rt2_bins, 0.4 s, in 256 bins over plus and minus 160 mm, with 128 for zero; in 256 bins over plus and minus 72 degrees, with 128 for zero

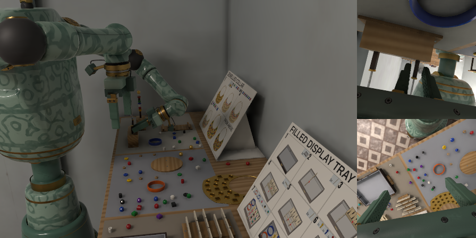R 364 -183 286, 0 0 -100, 0 100 0, 110. L 268 289 75, -88 -21 -43, 23 -97 0, 23. Base. Camera 651 -1082 591, -13 94 -32, 99 13 -4

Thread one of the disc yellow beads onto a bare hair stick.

0 128 128 128 128 128 128 0 138 127 131 128 127 127 202 128 128 128
